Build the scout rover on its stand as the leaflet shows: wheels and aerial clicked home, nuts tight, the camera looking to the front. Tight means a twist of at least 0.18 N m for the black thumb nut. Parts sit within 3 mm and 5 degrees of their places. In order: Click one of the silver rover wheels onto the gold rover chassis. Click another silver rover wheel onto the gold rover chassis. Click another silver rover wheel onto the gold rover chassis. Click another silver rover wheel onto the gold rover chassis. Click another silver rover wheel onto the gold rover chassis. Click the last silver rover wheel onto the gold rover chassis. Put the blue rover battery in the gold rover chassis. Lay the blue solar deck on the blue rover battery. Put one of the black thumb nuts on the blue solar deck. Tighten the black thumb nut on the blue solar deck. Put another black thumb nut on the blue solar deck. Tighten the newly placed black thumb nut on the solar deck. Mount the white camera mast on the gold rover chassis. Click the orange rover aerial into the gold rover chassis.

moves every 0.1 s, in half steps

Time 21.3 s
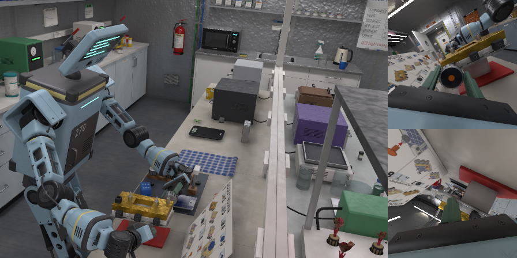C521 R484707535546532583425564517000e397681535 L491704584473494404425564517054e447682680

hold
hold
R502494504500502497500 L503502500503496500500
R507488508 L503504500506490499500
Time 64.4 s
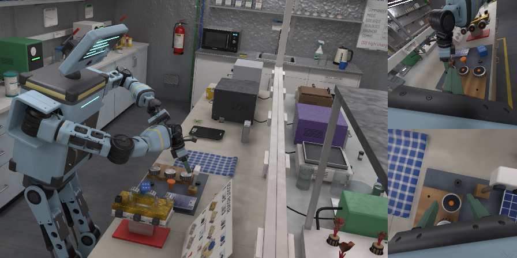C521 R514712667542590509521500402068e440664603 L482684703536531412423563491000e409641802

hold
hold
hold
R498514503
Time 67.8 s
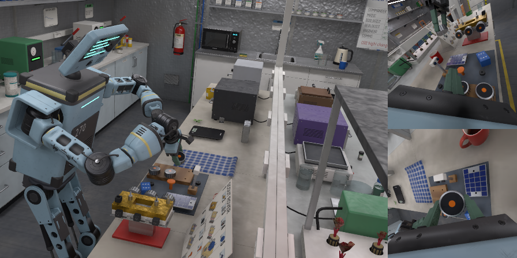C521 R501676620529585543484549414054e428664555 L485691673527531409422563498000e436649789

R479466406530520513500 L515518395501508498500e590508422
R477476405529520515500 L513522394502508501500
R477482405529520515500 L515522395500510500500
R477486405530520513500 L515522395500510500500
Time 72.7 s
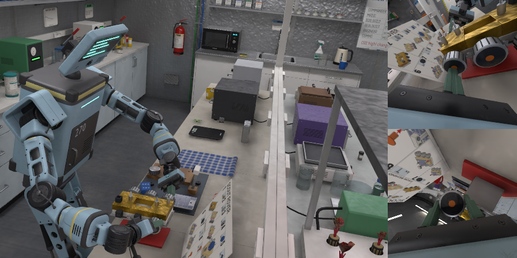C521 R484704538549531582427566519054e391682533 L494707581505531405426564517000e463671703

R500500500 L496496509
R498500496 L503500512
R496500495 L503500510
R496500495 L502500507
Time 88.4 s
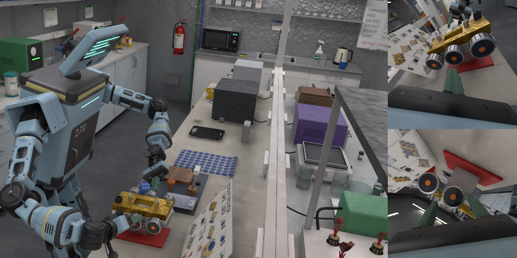C521 R463699537547532583427567515069e367680525 L478706597507532405425564516000e470658721

R466418547484486488500 L503480598500492500500
R469416564484482488500 L502480602500492500500
R473422572481480485500 L504480604499490502500
R475432579479480484500 L505480602499490502500
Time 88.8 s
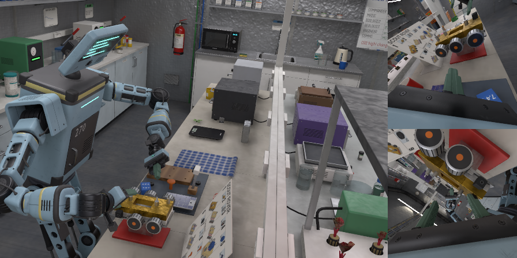C521 R456682550540539583434575497069e359673521 L478701619513532406424564511000e468651741

R477444586478478483500 L503478601500492500500
R482458589476476482500 L502478602500492500500
R488470591475476481500 L504480604500490500500
R494484591475476483500 L504480604500490500500
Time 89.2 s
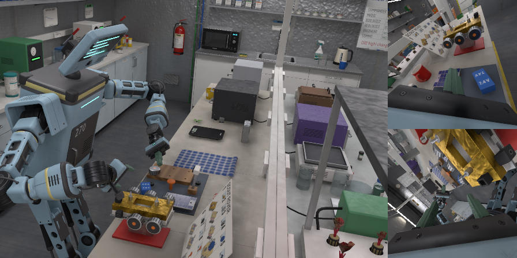C521 R452673569532549581446580473069e360669520 L479697641520532407423564506000e460647762

R498494589475476483500 L503478601500492500500
R500502588476476482500 L503478601500492500500
R503510588476478482500 L503480601500492500500
R505514589476478482500 L504480604499490502500
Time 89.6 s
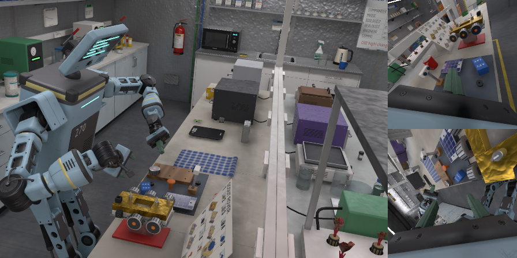C521 R451673589526560575464578450069e371672522 L480692663526532409423564501000e445645782

R505516589473476482500 L504480604499490502500
R506516588475476483500 L503480601500492500500
R507516583478478483500 L503480598498492499500
R509518580478478483500 L505480589498492499500
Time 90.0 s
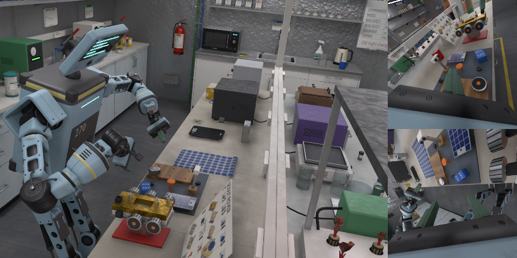C521 R452677608522570567484571431069e388677528 L481688686532532411423564495000e423647797

R510522583475478483500 L503480578498494499500
R514524584475478483500 L504484564500494500500
R515526579478480483500 L503490545500496500500
R516526575479480484500 L502494527500498500500
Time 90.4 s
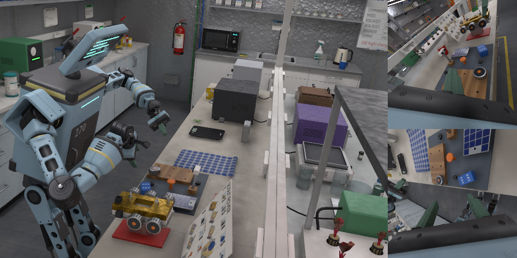C521 R455682625522579557504558419069e405679540 L482685700536532412424564492000e411641801

R517528576477478485500 L502496517500498500500
R521532581475478483500 L501496511
R524538587476478482500 L500500507
R527540586476476482500
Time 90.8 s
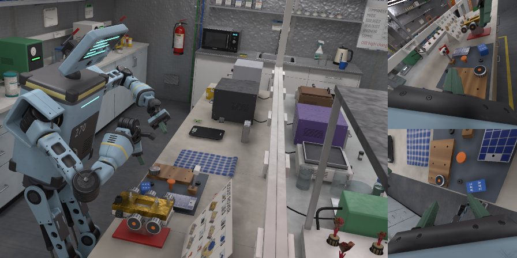C521 R459689643524585547524541412069e420679555 L482685702537532413424564491000e409640802

R528542585475476481500 L500500500
R531544584475478481500
R534546584473478482500
R535548582475476483500
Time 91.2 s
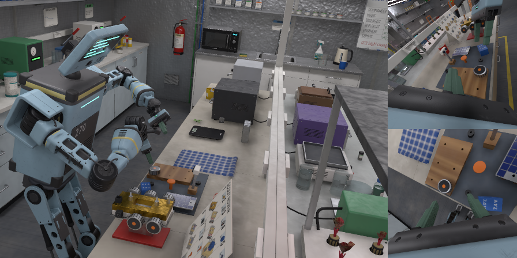C521 R466699661529590534544519412069e431677573 L482685702537532413424564491000e409640802

R533546578478478483500
R531542569481480485500
R521536549486486489500
R511532526492494494500
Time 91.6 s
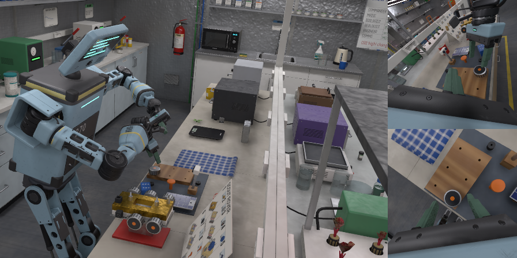C521 R472708676534591524557501418069e435675589 L482685703537532413424564491000e409640802

R506524509
R502516501e500500497
hold
R500502500
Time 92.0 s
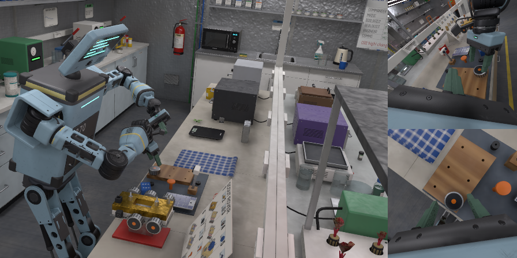C521 R473711677535591524557499418069e436676590 L482685702537532413424564491000e409640802

hold
hold
hold
R498516499500498500500
R498532499
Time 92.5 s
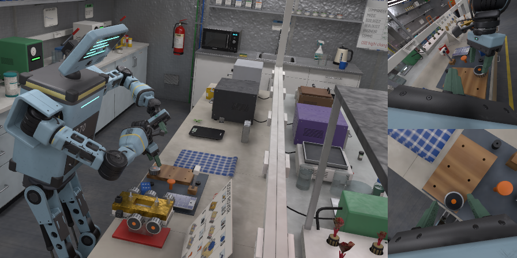C521 R473714677535591524558499418069e435676590 L482685703537532413424564491000e409640802

R498542499502498501500
R498544499
R500540500
R500532500
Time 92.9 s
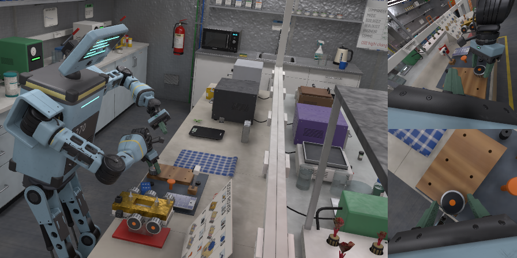C521 R473722677534591525558500419069e433681590 L482685702537532413424564491000e409640802

R500518500
hold
hold
R500500500500500500475
hold
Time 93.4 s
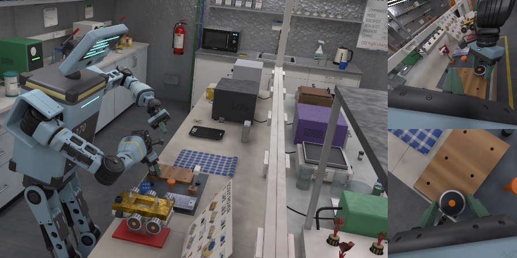C521 R473724677534591525558500419068e432682590 L482685702537532413424564491000e409640802

hold
hold
hold
hold
R500482500
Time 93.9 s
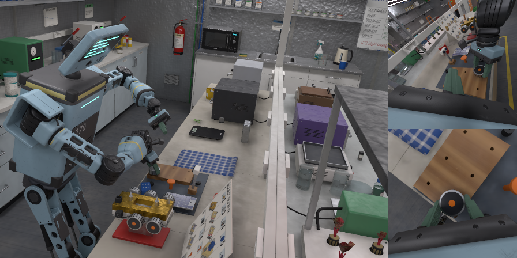C521 R473724677534591525558500419054e432682590 L482685702537532413424564491000e409640802

R500464500
R500446500
R498434496502502501500
R495424474508508506500e510472470
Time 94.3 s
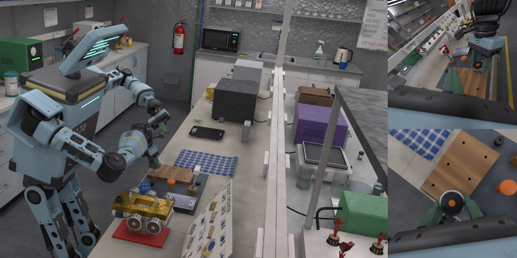C521 R473713677534591525558501418054e434678589 L482685703537532413424564491000e409640802

R490422450514514511500e503478444
R485426431520518513500
R482432421523520515500
R480440417524522518500
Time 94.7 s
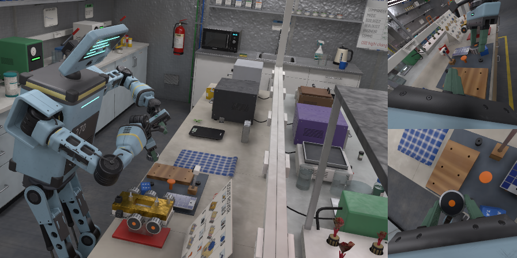C521 R470697663530589534547517413054e433675575 L482685702537532413424564491000e409640802

R482446415524524518500
R482452415524524518500
R482458415524522518500 L500502497
R482464415524522518500 L496504482500502500500
